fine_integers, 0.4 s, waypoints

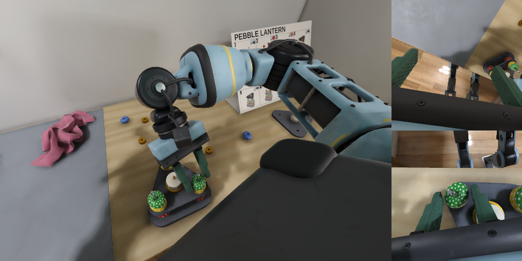R 318 -139 106, -57 -2 -82, -1 100 -1, 41. L 515 185 388, 0 0 -100, 0 -100 0, 110. Base. Head -38 48. Camera 205 -48 431, 53 -41 -75, -61 -79 0
31837,-13918,10557,119,-25290,174,4137,51511,18529,38764,31403,15,22,11000,0,0,0,-6615,8409

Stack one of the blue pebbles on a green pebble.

32765,-14557,12270,-543,-25279,-35,4137,51513,18533,38760,31402,16,20,11000,-5,5,0,-6609,8407
